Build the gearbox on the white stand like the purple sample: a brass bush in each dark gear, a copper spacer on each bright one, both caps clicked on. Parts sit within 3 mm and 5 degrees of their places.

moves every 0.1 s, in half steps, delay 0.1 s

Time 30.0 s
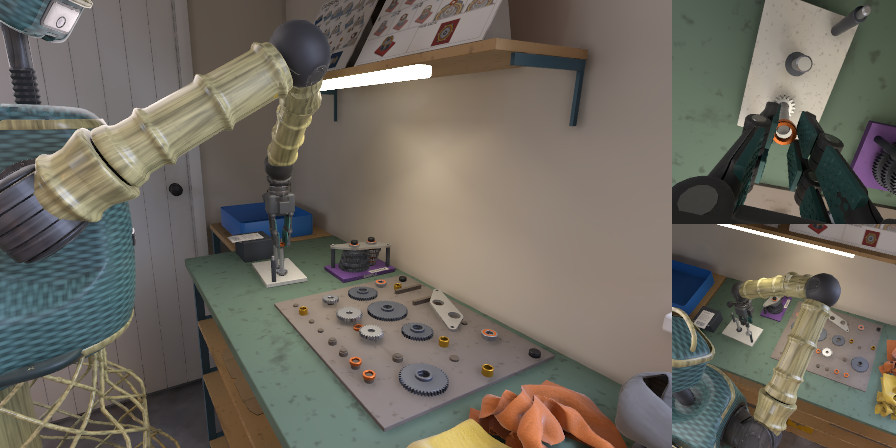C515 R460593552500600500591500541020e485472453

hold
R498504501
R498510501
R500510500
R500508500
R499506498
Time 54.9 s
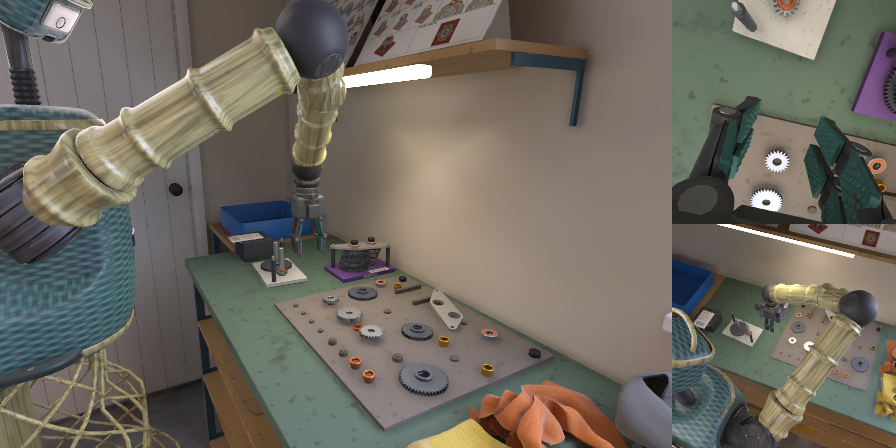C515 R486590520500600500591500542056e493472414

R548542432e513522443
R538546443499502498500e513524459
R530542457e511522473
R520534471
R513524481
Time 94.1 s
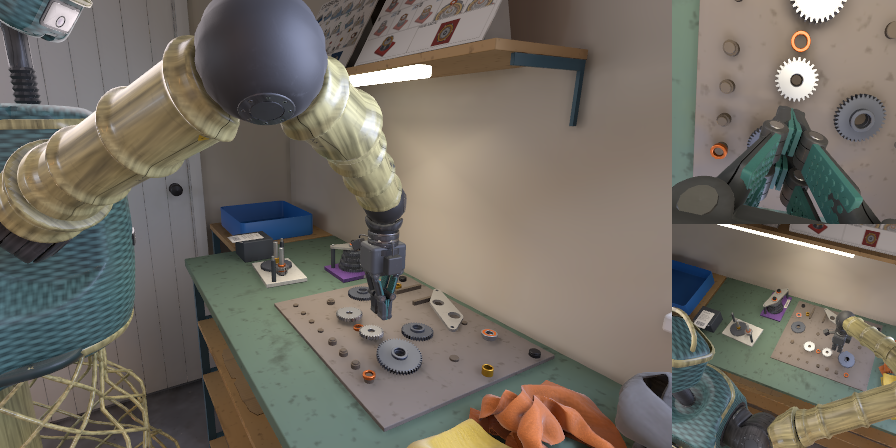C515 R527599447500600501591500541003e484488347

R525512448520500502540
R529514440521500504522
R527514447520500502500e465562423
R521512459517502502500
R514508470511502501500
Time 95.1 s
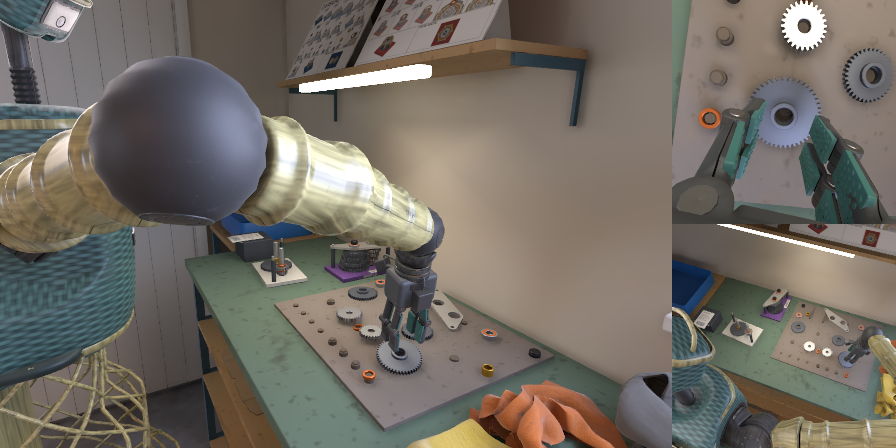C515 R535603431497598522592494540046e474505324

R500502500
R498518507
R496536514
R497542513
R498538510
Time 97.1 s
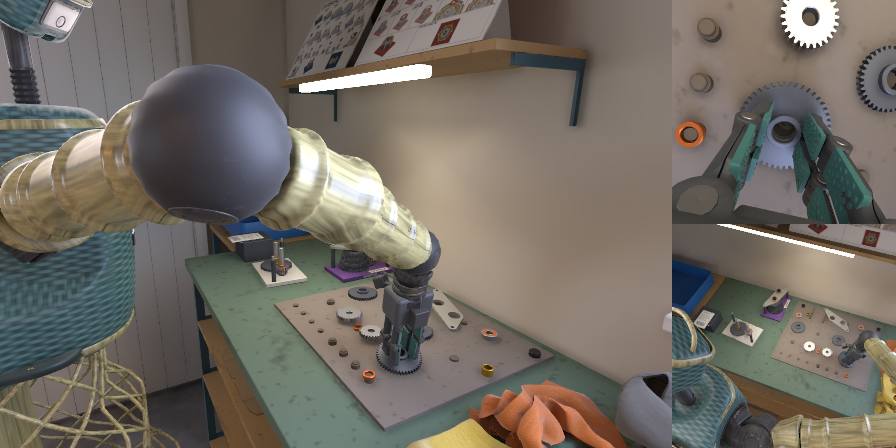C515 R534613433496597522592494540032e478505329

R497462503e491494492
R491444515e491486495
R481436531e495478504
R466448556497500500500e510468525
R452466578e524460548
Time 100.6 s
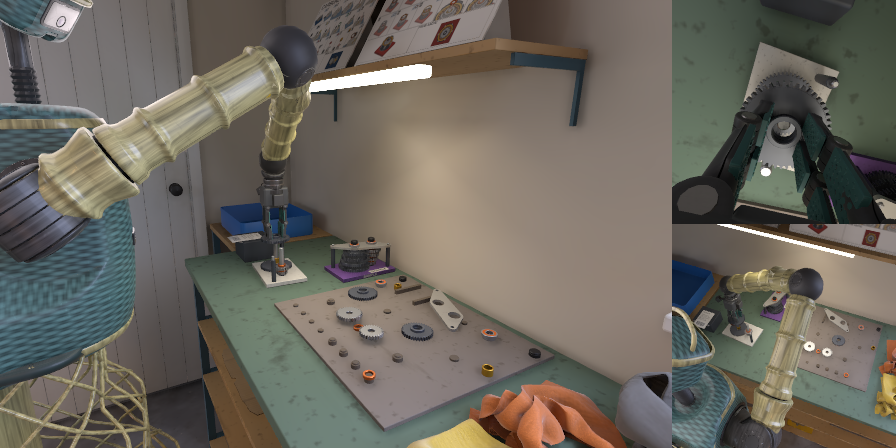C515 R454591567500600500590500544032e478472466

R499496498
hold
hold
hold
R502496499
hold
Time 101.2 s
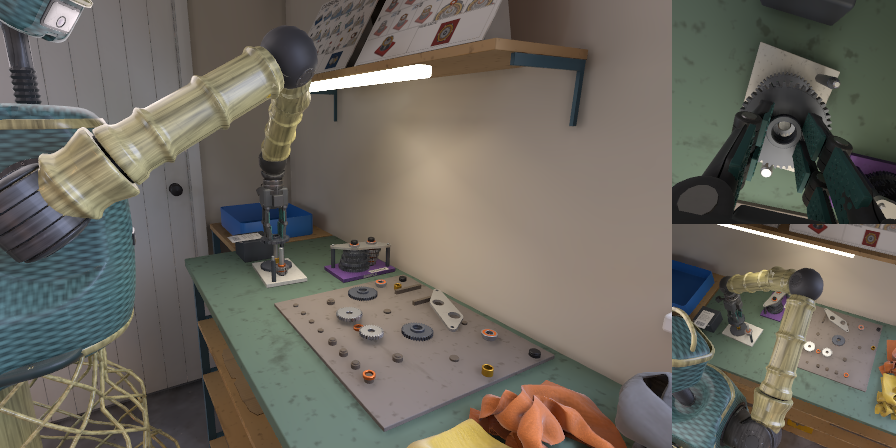C515 R454590567500600500590500544032e478472466

hold
R499498498
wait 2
R500514500
R499536498500502500500
R497550500
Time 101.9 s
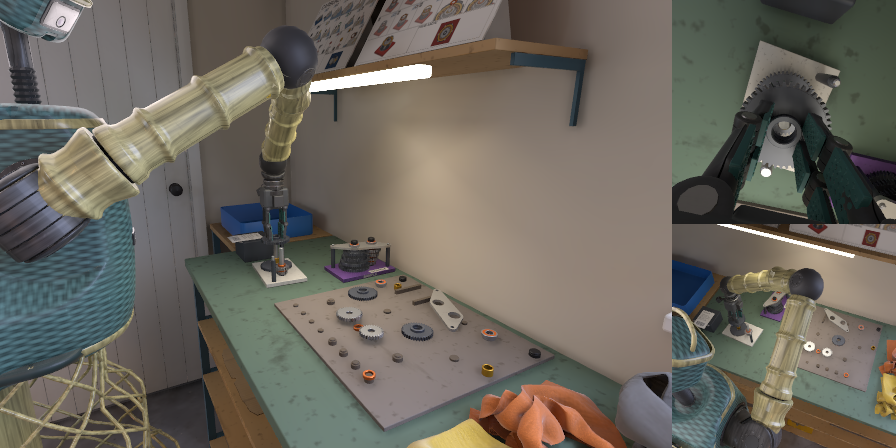C515 R454593567500600500590500544032e478473467

R498552501e505528522
R497544500e507528518
R499530498
R502516499
R500508500
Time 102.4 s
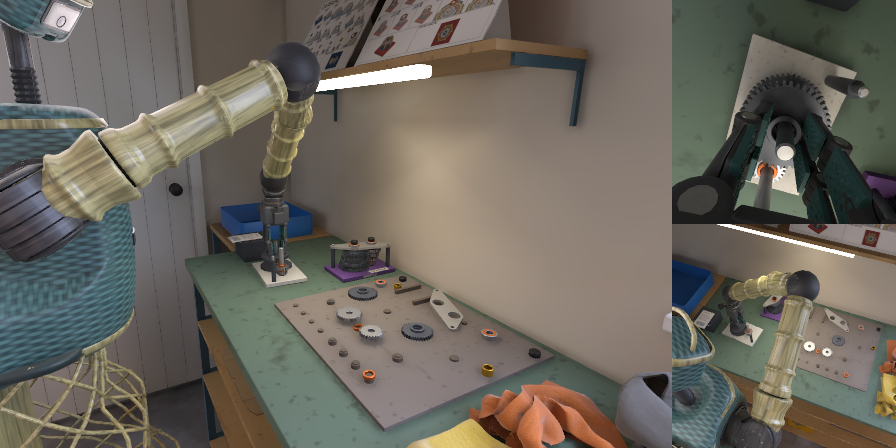C515 R454605567500600500590500544032e479479471

R500510500
R499514498
R497512500
R498508501
R500504500
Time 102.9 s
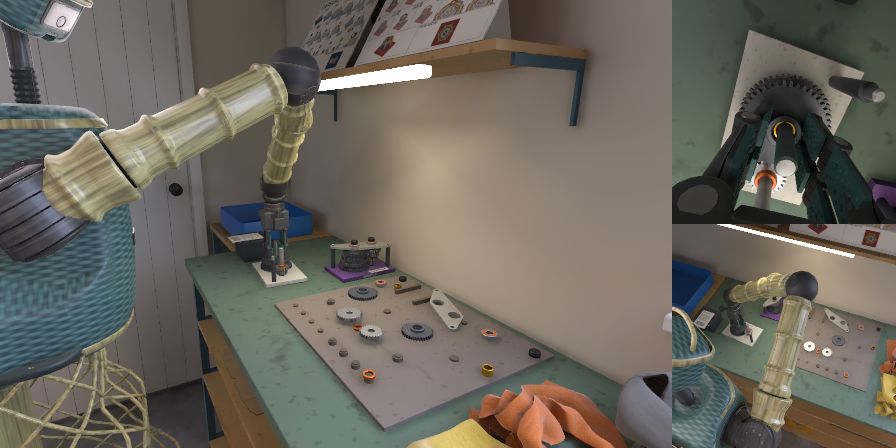C515 R454609567500600500590500544032e479481473

hold
hold
R500502500500500500510
R500502500500500500509
hold
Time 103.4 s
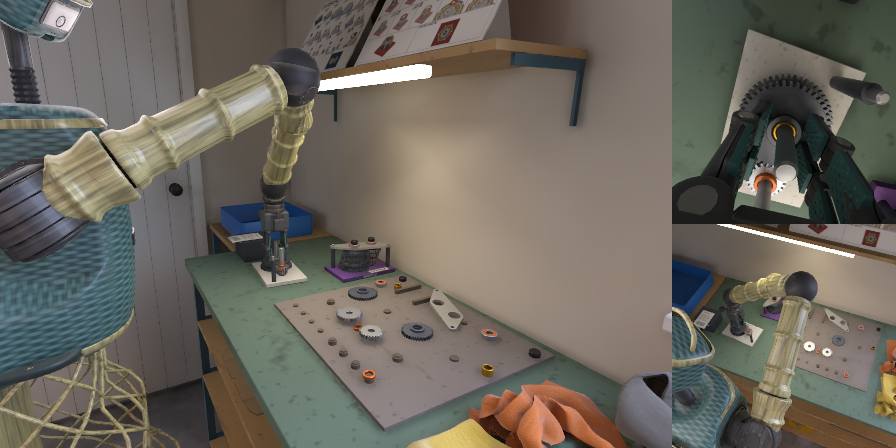C515 R454610567500600500590500544041e479481473

hold
R500488500
R500464500e500486487
R499438498e498472476
R499420498e494462471
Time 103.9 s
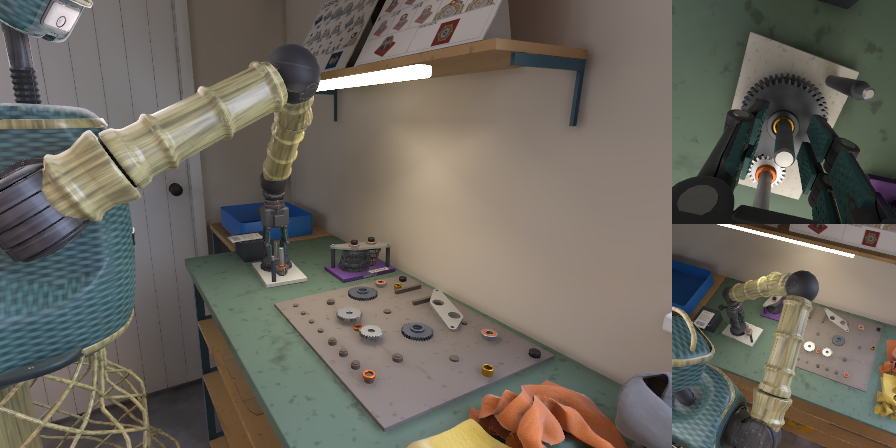C515 R454602567500600501590500544041e479477470

R504422492500500500525e496462467
R510436484e501470463
R524460463e510478453
R539484440e520484439
R549498421e527490426
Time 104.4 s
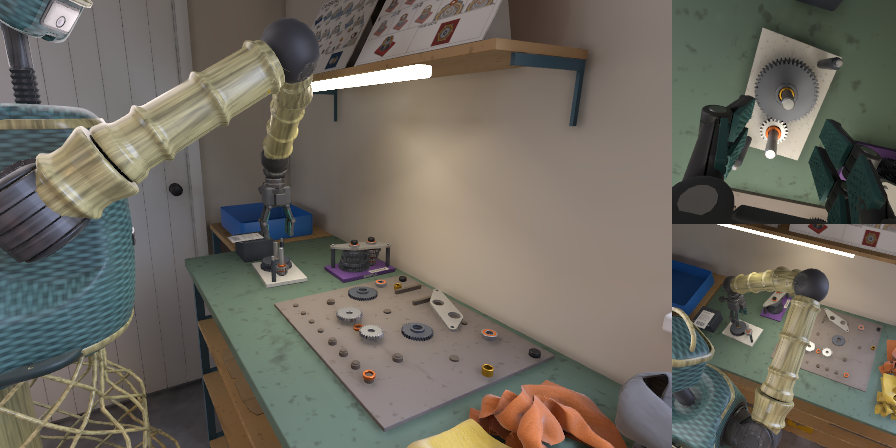C515 R459588559500600501590500544066e481469457

R556502413e530492416
R557502409e527494413
R557502409497502500500e523494411
R556504408e520498411
R556502408e518498408
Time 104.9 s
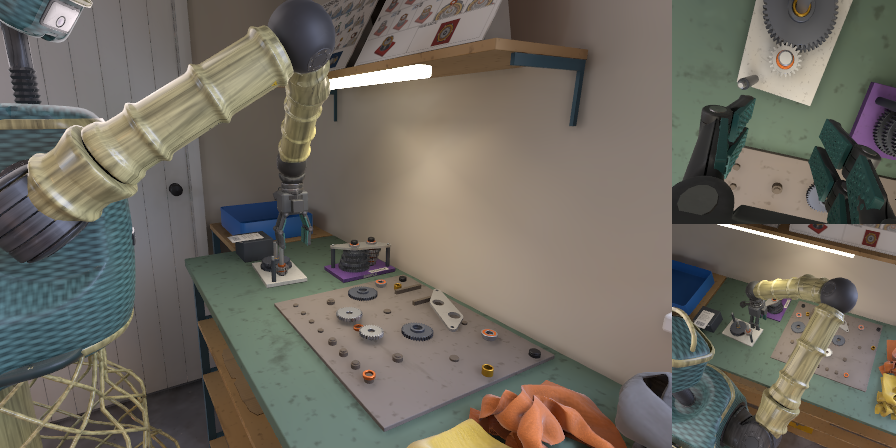C515 R474589534500600500590500543066e488467433

R559502408e515500408
R559504408499502498500e512504407
R556508410e510508409
R557512412e507510411
R556516410e506514412
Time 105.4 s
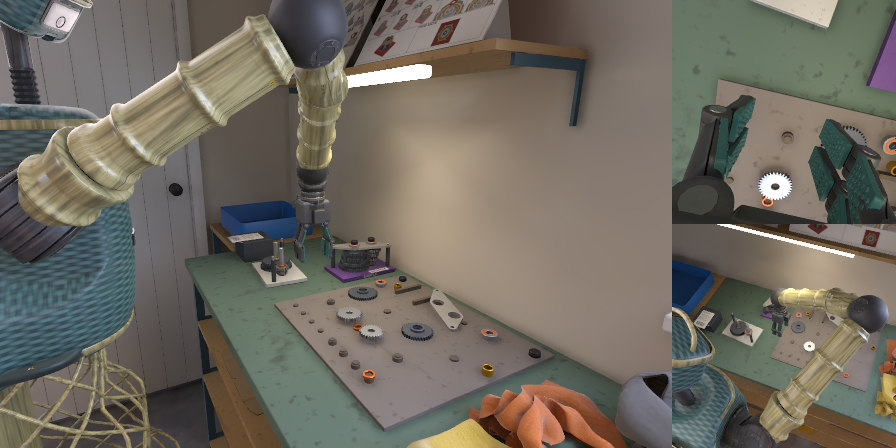C515 R490591509500600501591500542066e491469407

R556518410e504516414
R556522410500502500500e501518416
R557524412e499522420
R556524413e498526422
R556524413e495526421
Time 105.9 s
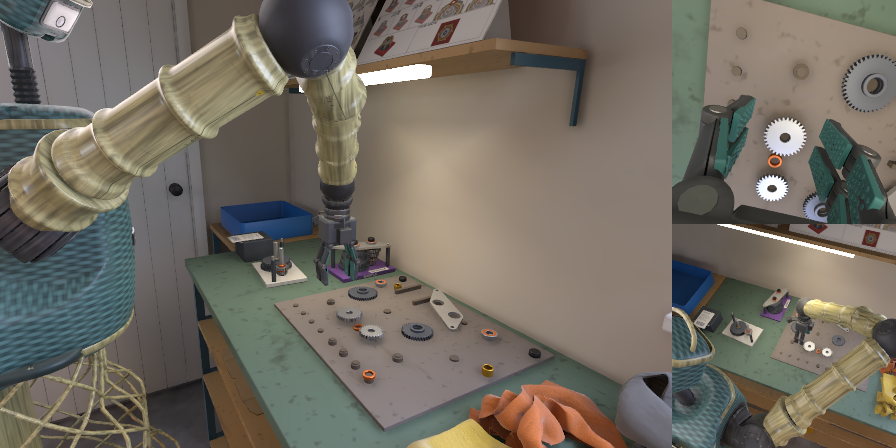C515 R504596486500600501591500541066e492473387

R554526412499502498500e493526425
R552524416e491526432
R546520426e490524441
R539516440e491520451
R529510456e493514467
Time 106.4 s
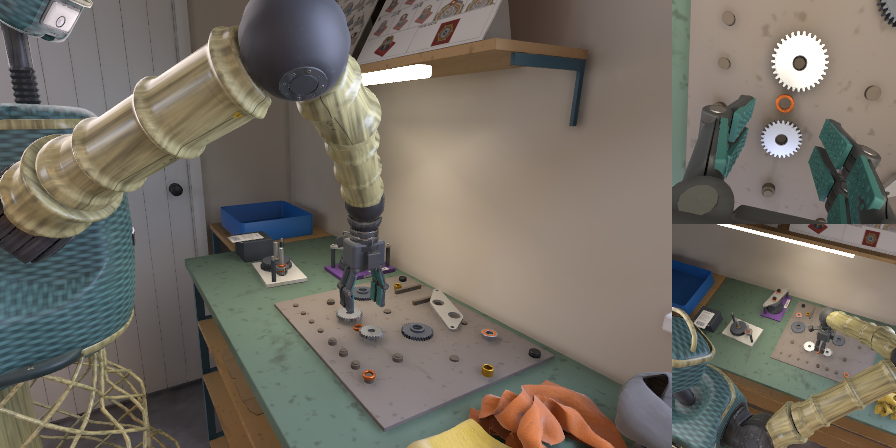C515 R519603462500600501591500541066e490482364

R518508472e495508481
R509504485e498504491
R503500495e499502496
hold
hold
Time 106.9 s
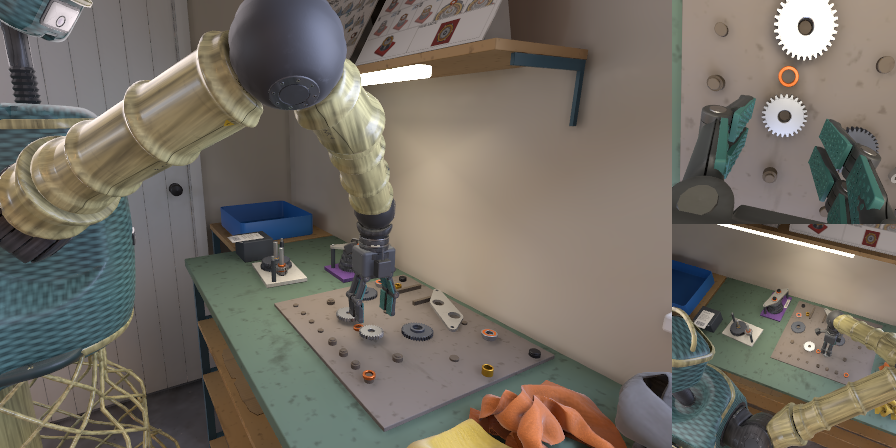C515 R522604458500600500591500541066e489484361

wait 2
R498500501
hold
R500500503
hold
R498498501
hold
R498502501
R498516501
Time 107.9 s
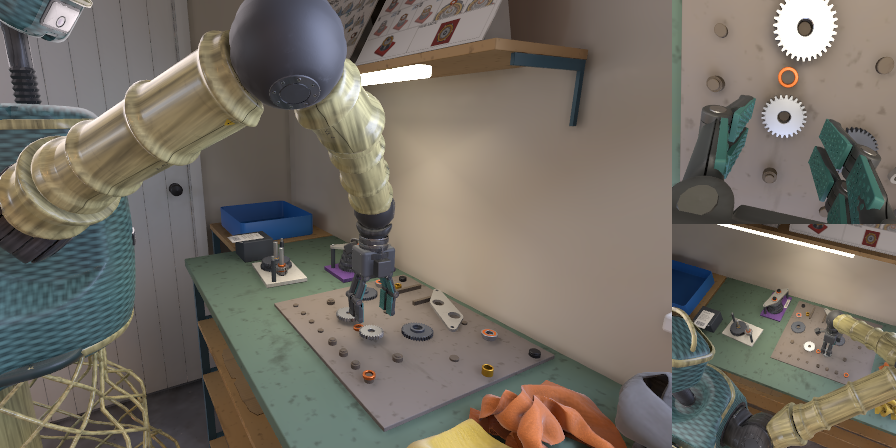C515 R522604458500600500591500541066e489484361

R498532501
R501540502500502500500
R500538500e513518513
R498530501e510516510
R498522501e508510509
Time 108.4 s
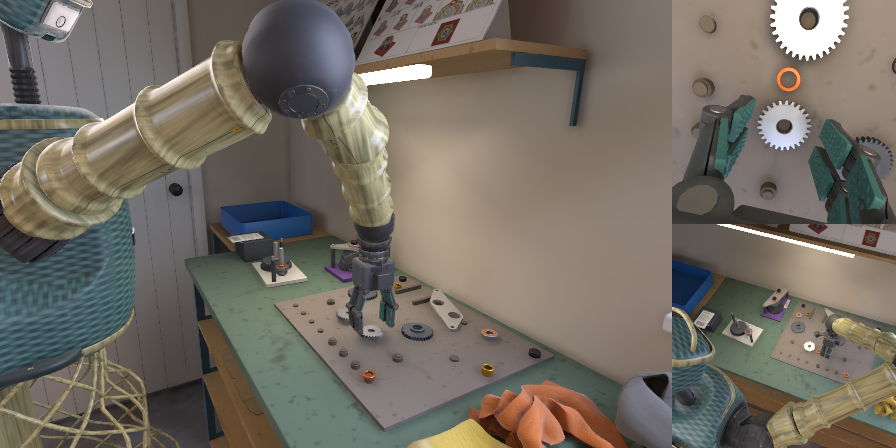C515 R522613458500600500592500540066e492487364

R498514501e505510503
R500506500
R500502500
hold
R498500501500500500460
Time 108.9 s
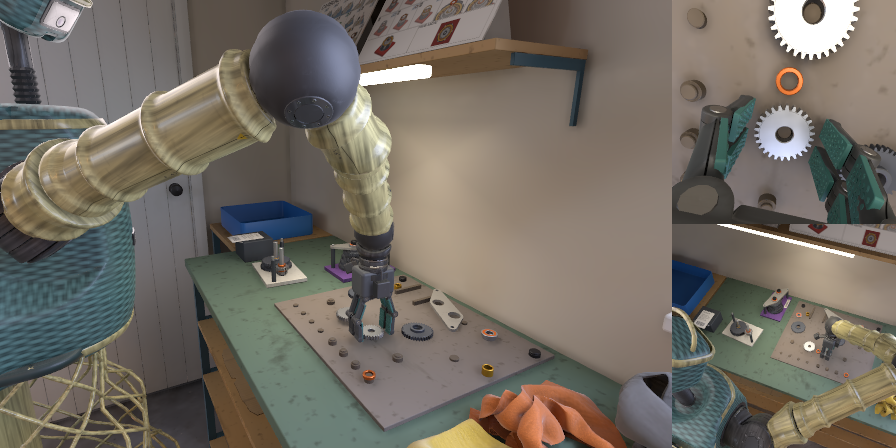C515 R522616458500600500592500540066e493488365

R498498501500500500460
R498498501500500500460
R500500500500500500460
R500500500500500500490
R500500500500500500490
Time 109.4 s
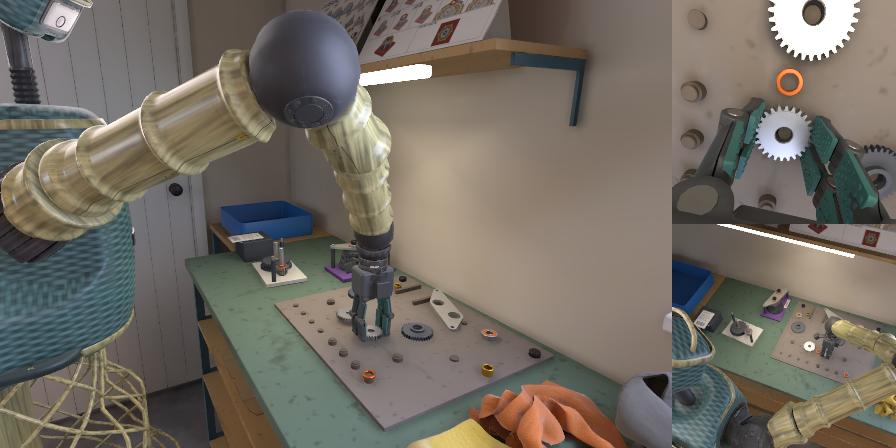C515 R522616458500600500592500540048e493488365

R498500501500500500490
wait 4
R500482500
R498462504
R491442515
R478436531e489468512
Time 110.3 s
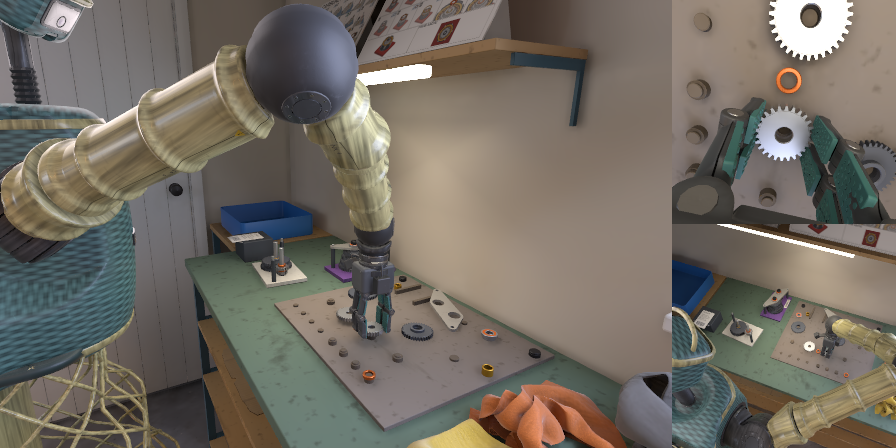C515 R522611459500600501592500540048e491485364

R463448556e498470533
R448466576e507472559
R444472587e510470572
R441472589e508472576
R440472588e505472576
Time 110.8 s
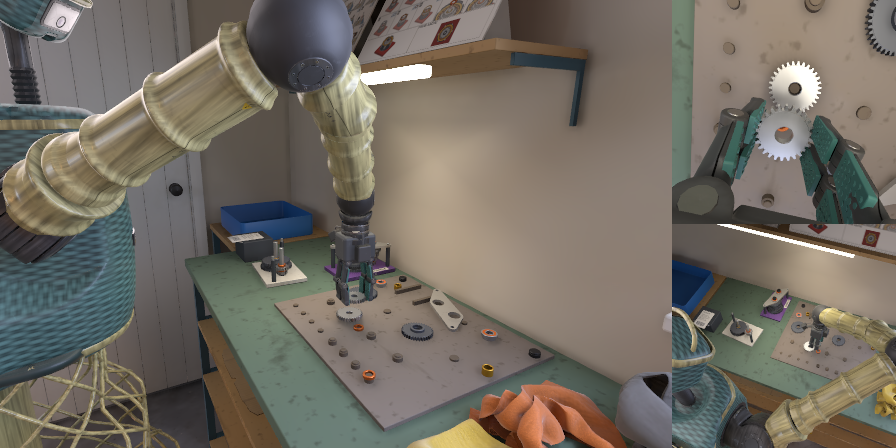C515 R510599477500600500592500540048e492476379

R442472587e502474576
R441472589e502476578
R441474589e499478581
R441476589e496480581
R440478588e495482582
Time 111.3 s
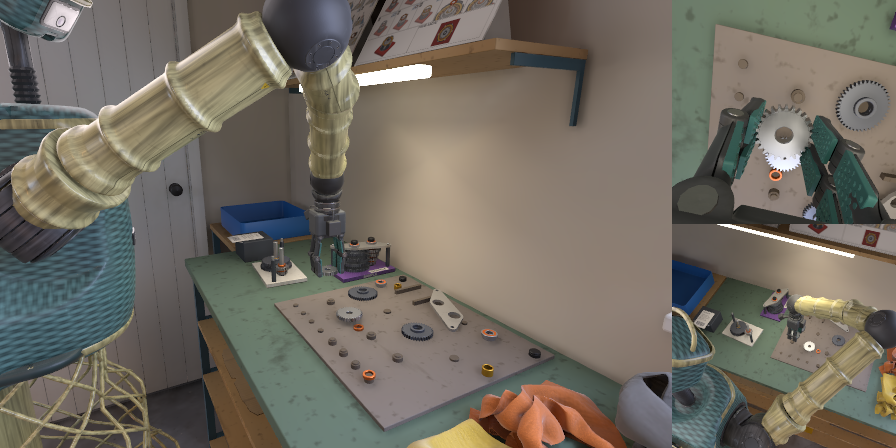C515 R494592501500600500592500540048e491469402

R440482588e492484584
R441488589e491488587
R441492589503500500500e490492589
R440494591e485494590
R440498591e484500591
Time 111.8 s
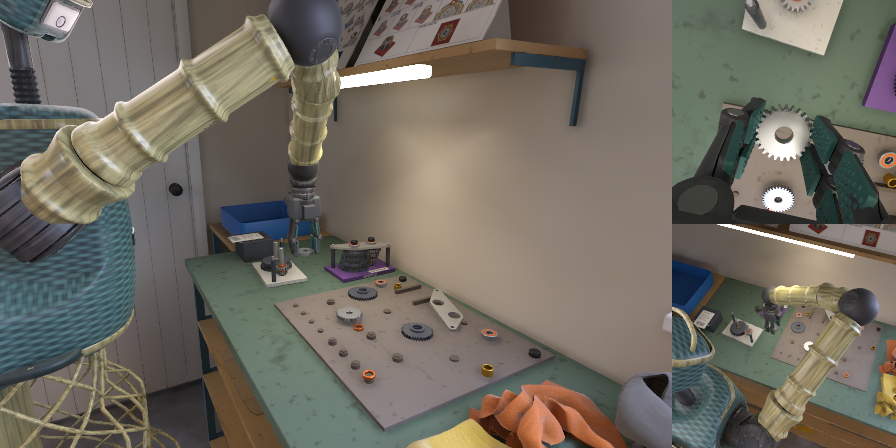C515 R477588526500600501592499540048e488466428

R441498589e483504589
R448498582
R453500569
R462506554
R473516540e494516543
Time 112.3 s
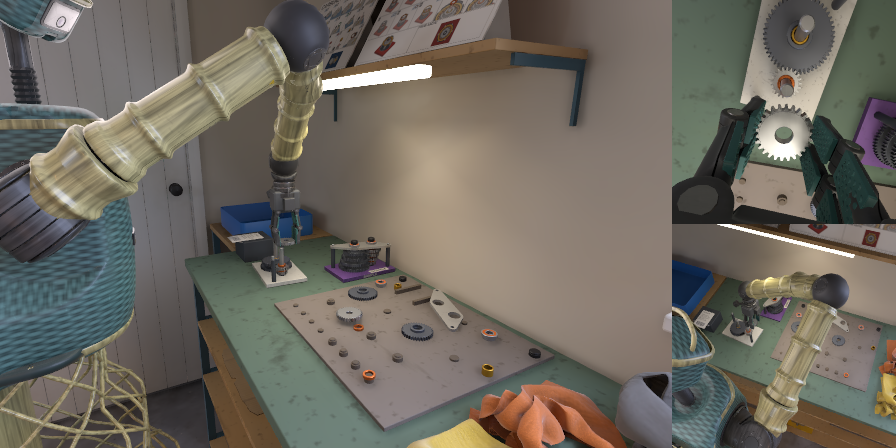C515 R463589548501600501592499540048e482466449

R487520521e502518524
R498520507e505514512
R500512500e503506503
hold
hold
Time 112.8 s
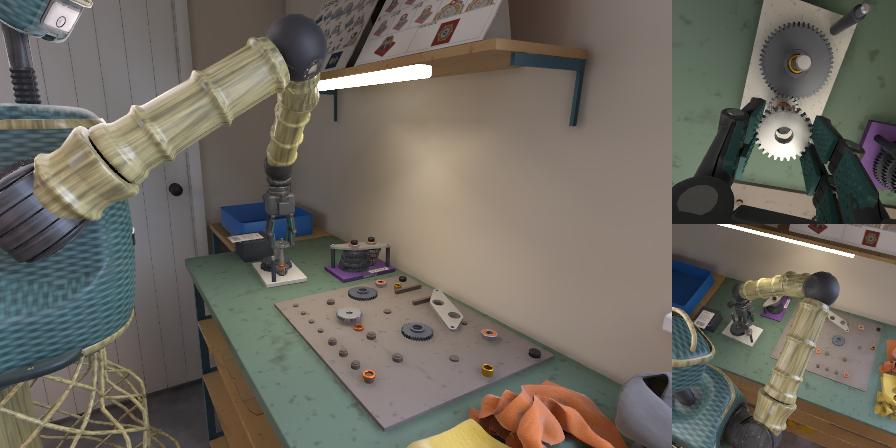C515 R460593552500600502592499540048e483469453

R500498500
hold
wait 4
R499504498501500502500
R499508498
R500508500
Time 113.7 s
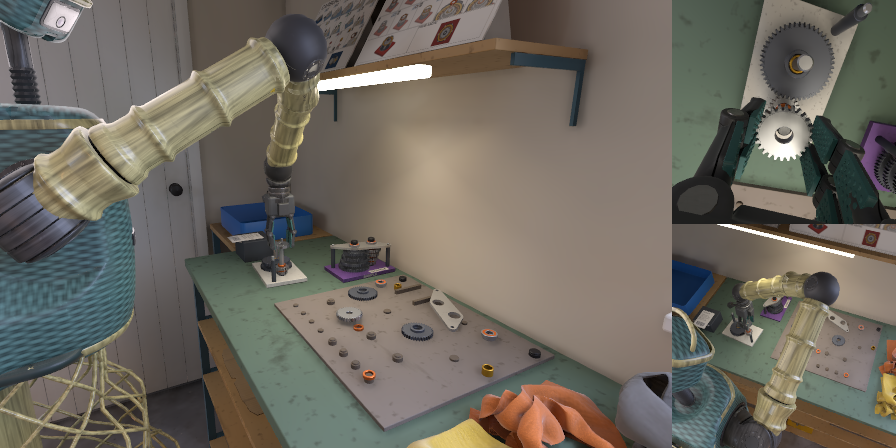C515 R460594552500600502592499540048e483470453

R500506500
R498506501
R498506501
R500506500
hold
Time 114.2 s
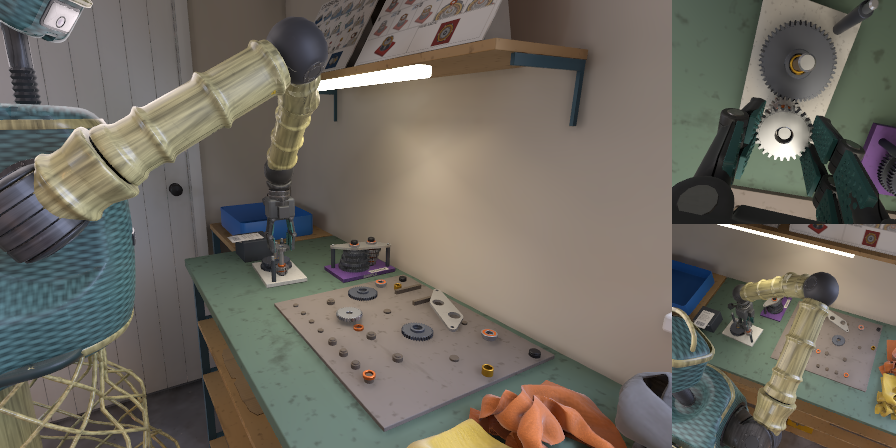C515 R460596552500600502592499540048e483471454

hold
hold
R498520501
R498544501
R500552500
R500544500
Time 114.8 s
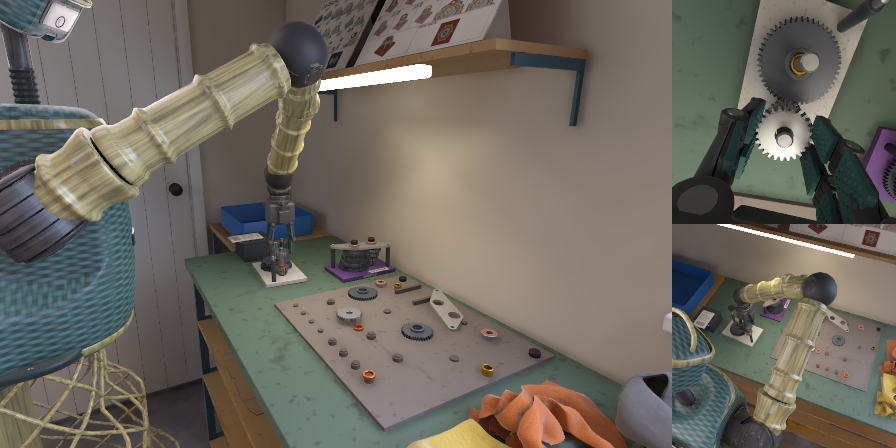C515 R460602552500600502592499540048e484474457

R499528498e508518509
R499516498e508516504
R500506500e501506504
hold
hold
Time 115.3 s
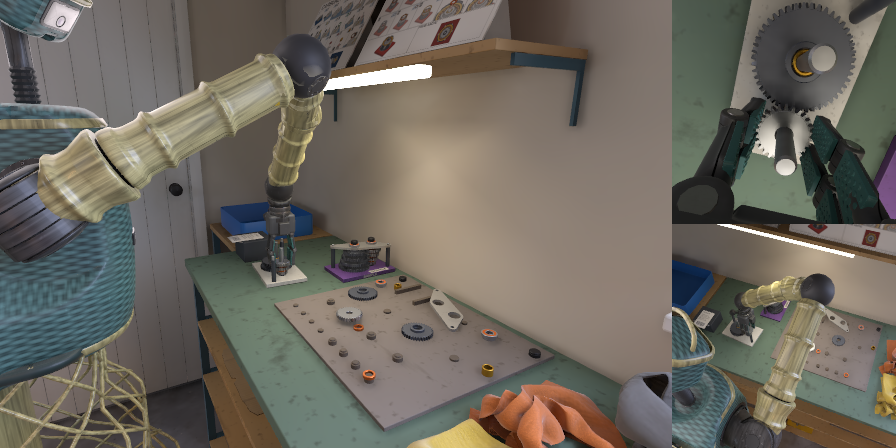C515 R460608552500600502592499540048e485476459

R500502500500500500516
hold
hold
hold
hold
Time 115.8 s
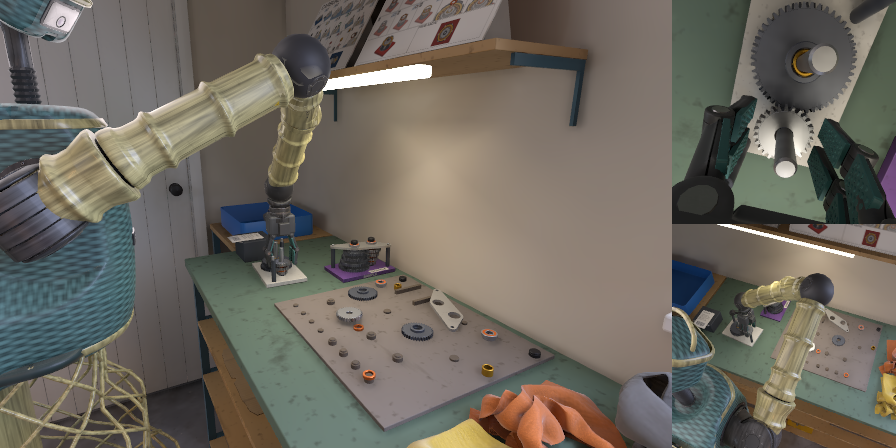C515 R460608552500600502592499540064e485477459

R500484500
R500460500
R500436500
R499420498500498500474e495466465
R502426490e499470457
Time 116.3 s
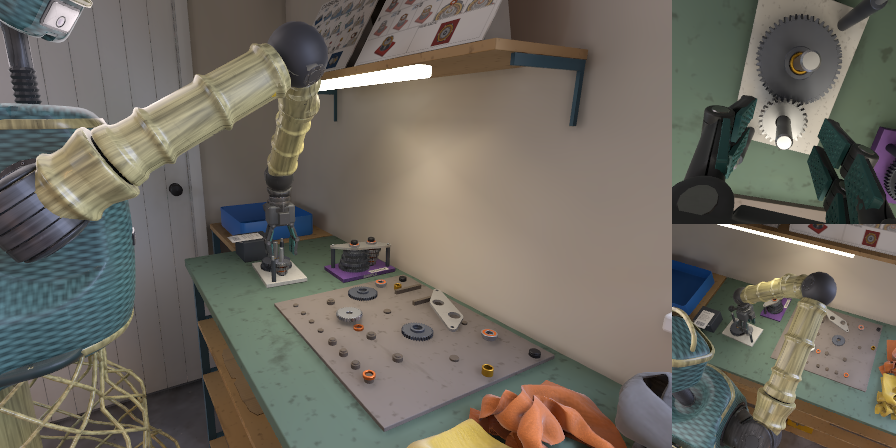C515 R460598552500600502592499540064e483472456

R510448474
R522472448
R533490424e518488424
R540500407e522494410
R543504400e518494405
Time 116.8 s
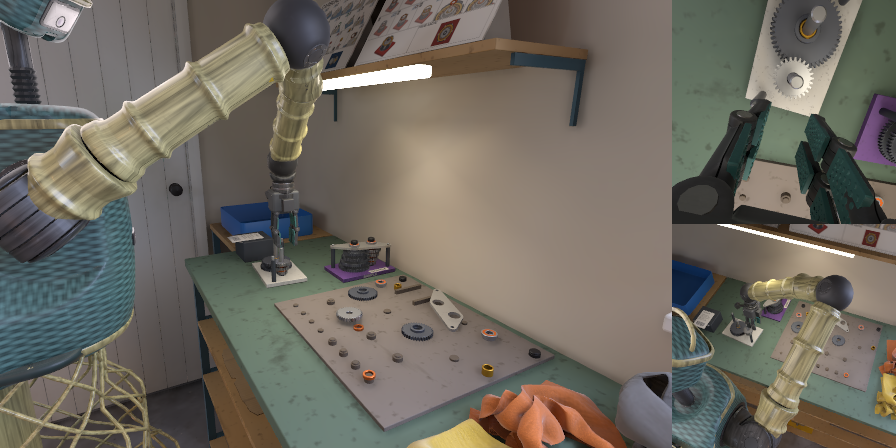C515 R466588539500600502591499540038e485465441

R544504399e514496403
R543502400e511498403
R543504400e508500403
R543508400e505504402
R543510400497500500500e503508402
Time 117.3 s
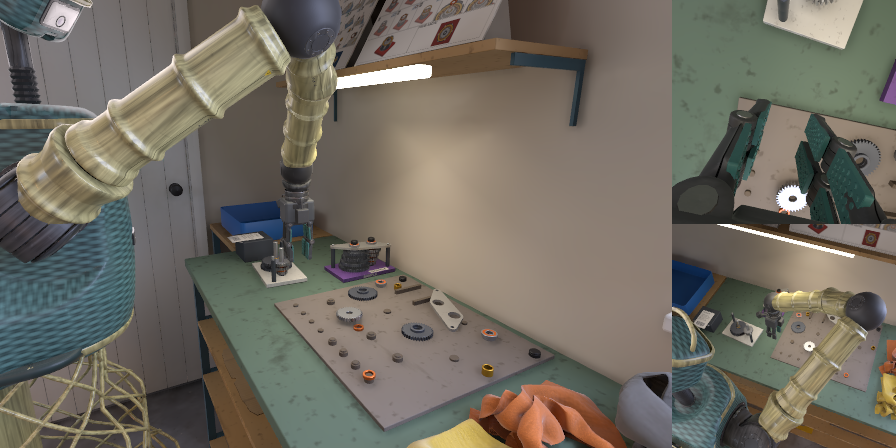C515 R478589511500600503591499540038e489464413

R543510400e500512402
R543514400e497514402
R544516399e493518403
R544516399e488520404
R543516400e485524403
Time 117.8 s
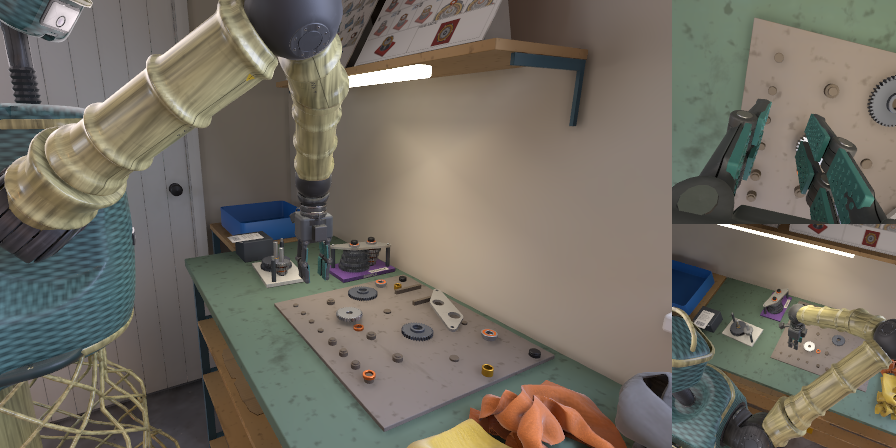C515 R491594480499600502591500541038e488470379

R544516402e483526403
R544516402e478528407
R543516400496500498500e475530407
R543516400e472534409
R544516402e468534410
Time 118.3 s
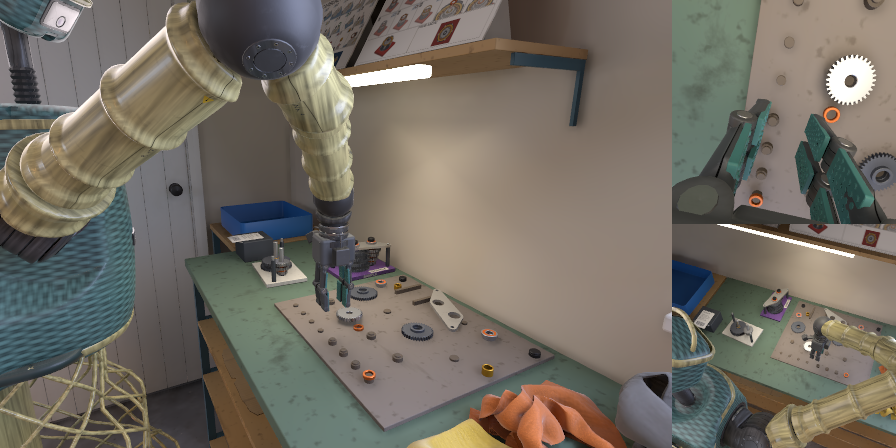C515 R503598453499600501591500541038e482479351

R544516402e465536413
R544514402e463538417
R542514406e462540422
R538514417e465536435
R531512431e469530450
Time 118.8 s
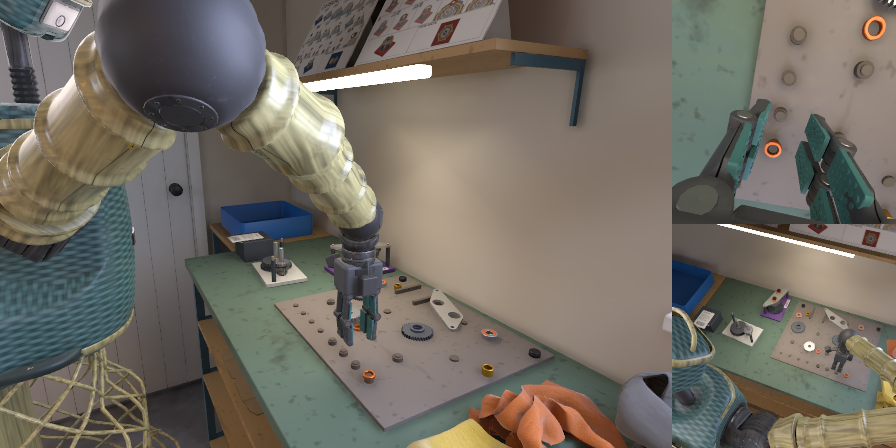C515 R514603427499600501591500541038e471490328

R523506450e479520468
R516502469e487514477
R509500485
R503500495
hold
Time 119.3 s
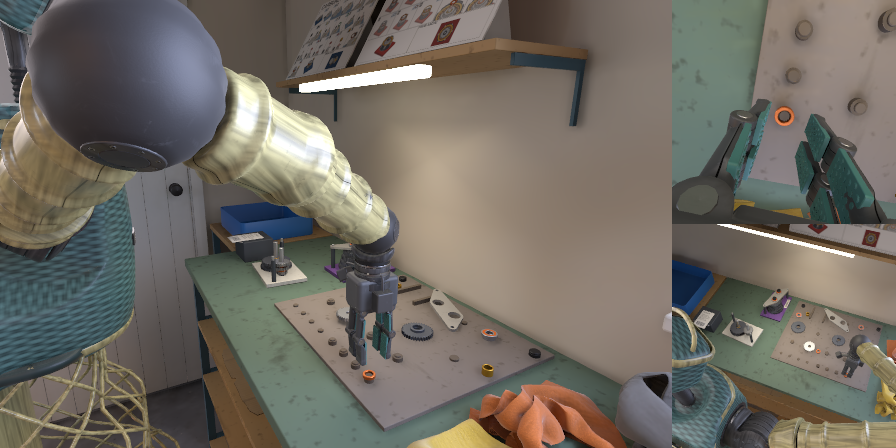C515 R517604419499600501591500541038e468494322

hold
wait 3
R500498503
hold
hold
R498502501
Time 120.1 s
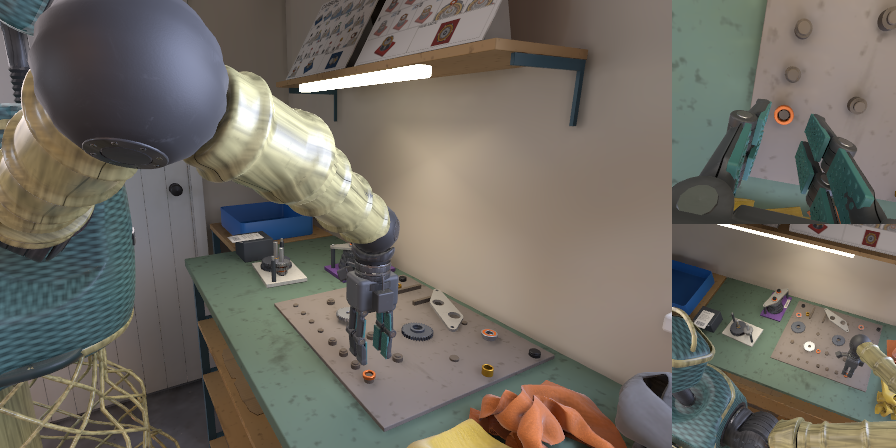C515 R518604419500600500591500541038e468494323

R498516501
R497532503
R497538503
R498538501
R500532500e512510508
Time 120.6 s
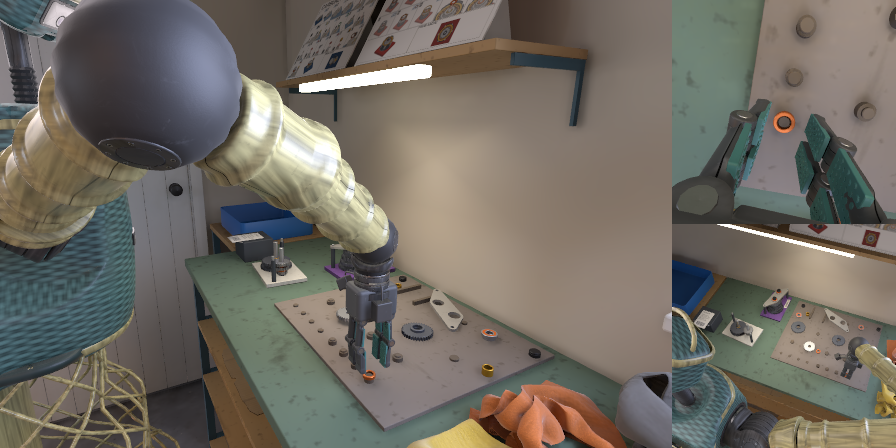C515 R517610419499600500591500541038e470494325

R498524501e508512504
R498512501
R498506501
hold
R500500500499500498500
